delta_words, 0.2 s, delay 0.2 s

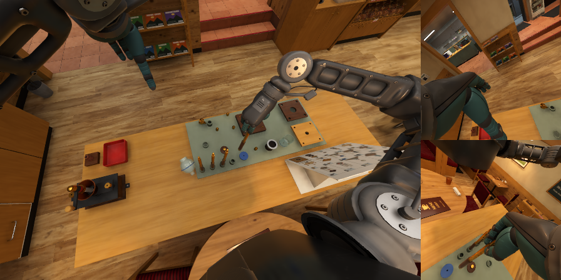R 147 457 237, 0 100 0, -75 0 -66, 4, tips 15 36 124, 24 54 126, 7 56 126, -10 42 57. L -158 233 280, 0 100 0, 52 0 -86, 96, tips 15 12 123, 21 -106 124, 4 -106 125, -13 -107 122. Head -31 67. Camera 797, 0 92 39, 100 0 0

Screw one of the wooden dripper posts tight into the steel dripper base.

R right 46 up 27 away 87 cw 8 close 4t501511496i499495498m500494497r500501499 L right 0
